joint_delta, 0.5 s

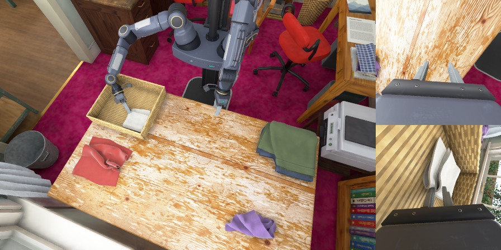R joints 69 88 72 64 -45 49 -170, 598 -367 801, 52 62 -59, 38 45 81, 19. L joints -35 39 -39 113 21 16 -87, 493 172 944, 33 -6 -94, -89 -35 -29, 49. Torso joints 566. Base. Camera 1000 219 1837, -38 -17 -91, -33 94 -4

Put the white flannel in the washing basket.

R495503501498500495499496 B500500500
